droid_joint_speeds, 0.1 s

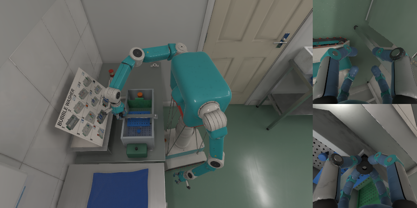R joints 105 15 -94 57 114 -79 164, 512 24 982, -2 1 -100, -26 -97 -1, 22, tips 0 -17 121, 17 0 121, 0 18 122, -19 0 121. L joints -12 24 -32 46 -37 6 -53, 176 371 413, 45 -15 -88, 57 80 16, 40, tips 0 27 123, 26 0 123, 0 -26 123, -26 0 123. Torso joints 442. Base. Camera 394 634 1883, -12 -58 -81, -98 21 -1

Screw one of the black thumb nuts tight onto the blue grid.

[0.00, 0.01, 0.00, 0.00, 0.00, 0.00, 0.00, 0.93, 0.000, -0.079, 0.058, 0.126, -0.010, 0.106, 0.000, 0.130, 0.111, -0.134, -0.010, 0.105, 0.00, 0.00, -0.01, 0.01, 0.00, -0.01, 0.00, 0.69, 0.000, 0.000, 0.000, 0.000, 0.000, 0.000, 0.000, 0.000, 0.000, 0.000, 0.000, 0.000, 0.000, 0.000, 0.000, 0.00]
